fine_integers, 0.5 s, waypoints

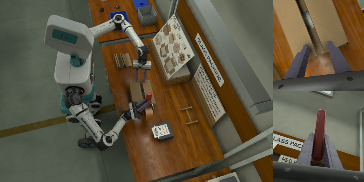R 521 -201 1120, 65 19 73, 14 -98 14, 22. L 482 28 1000, -3 -32 -95, -100 10 0, 47. Base. Camera 349 -847 2454, 6 47 -88, 100 -4 5
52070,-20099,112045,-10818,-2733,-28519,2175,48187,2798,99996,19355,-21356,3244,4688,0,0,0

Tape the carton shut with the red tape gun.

52075,-20106,112161,-10801,-2792,-28533,0,48171,2804,96749,19377,-21341,3206,4692,25,1,1
